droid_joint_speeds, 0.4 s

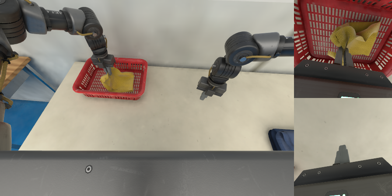R joints 102 44 -114 122 -72 -1 11, 439 -298 892, 0 -1 -100, -42 -91 1, 0. L joints 105 20 -126 80 -62 19 -40, 607 233 903, 0 0 -100, -17 -99 0, 7. Torso joints 715. Base. Head 0 58. Camera 119 1 1397, 53 0 -85, 0 -100 0

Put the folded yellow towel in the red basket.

[0.00, -0.01, 0.00, 0.00, 0.00, 0.00, 0.01, 1.00, -0.19, 0.07, 0.02, -0.14, 0.02, -0.12, -0.15, 0.95, -0.001, 0.000, 0.000, 0.000, 0.00, 0.00]
